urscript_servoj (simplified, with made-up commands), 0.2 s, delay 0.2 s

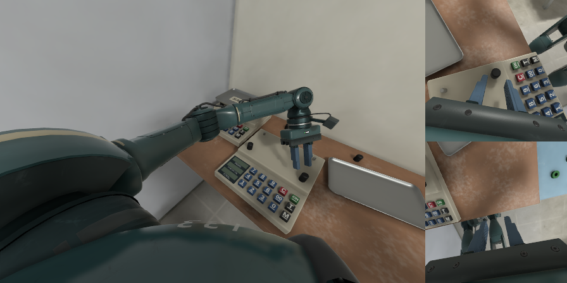R joints 94 71 -75 134 -76 102 76, 312 -261 213, 1 0 -100, -19 -98 0, 34. L joints 73 6 -65 55 99 -94 98, 495 -47 119, -39 -45 -81, -76 65 0, 34. Torso joints 384. Base. Camera 98 45 495, 60 39 -70, 55 -84 0
right: servoj([1.6435, 1.2420, -1.3149, 2.3379, -1.3292, 1.7812, 1.3208])
right: rq_move(177)
left: servoj([1.2695, 0.0966, -1.1410, 0.9651, 1.7265, -1.6488, 1.7050])
left: rq_move(175)
set_torso([0.384])
set_base([0.000, 0.000, 0.0000])

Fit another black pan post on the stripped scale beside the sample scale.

right: servoj([1.6433, 1.2430, -1.3149, 2.3381, -1.3294, 1.7809, 1.3202])
left: servoj([1.3050, 0.1147, -1.1219, 0.7976, 1.7226, -1.7179, 1.5432])
